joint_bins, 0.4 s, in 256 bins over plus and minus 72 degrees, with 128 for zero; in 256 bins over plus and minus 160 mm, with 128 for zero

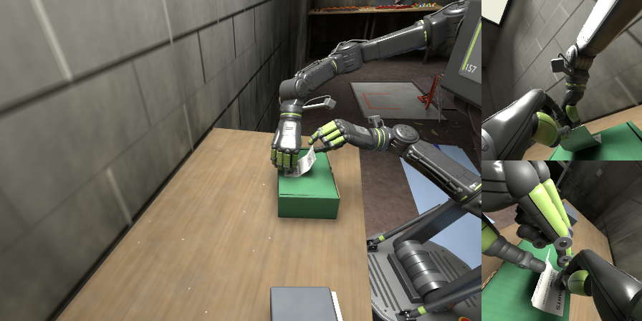R joints 71 16 -79 64 91 -53 -34, 564 24 887, 1 2 -100, 28 96 2, 0, tips 14 64 116, 20 41 121, 5 42 120, -12 49 121, -27 53 109. L joints 12 12 -51 111 113 56 -102, 499 18 958, 85 -7 -52, -53 -9 -84, 7, tips 15 -31 124, 15 -62 125, 7 -44 74, -10 -40 66, -21 -39 60. Torso joints 444. Base. Camera 691 654 1356, 2 -83 -56, -100 2 -6

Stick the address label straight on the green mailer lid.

128 128 128 128 128 128 128 0 125 116 139 130 134 131 127 132 130 128 128 128 128 128 128 127 128 128 131 128 129 126 19 128 128 128 128 128 128 128 128 128 128 128 128 128 128 128 128 128 128 128
